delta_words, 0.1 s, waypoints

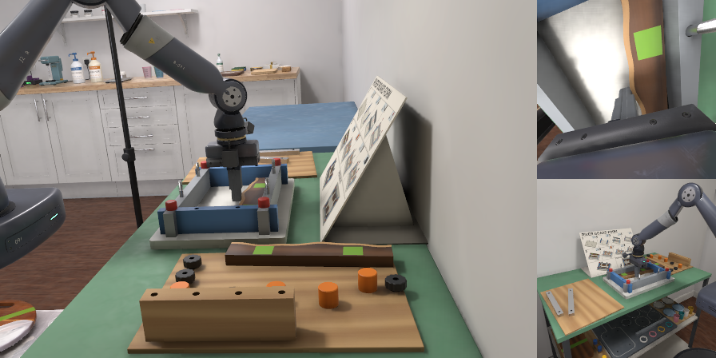R -94 339 1037, 0 100 0, 100 0 -10, 0. Base. Camera 379, -2 28 96, 100 7 0

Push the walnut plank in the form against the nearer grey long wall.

R right 6 near 1 tipaway 0 open 1 B500499500
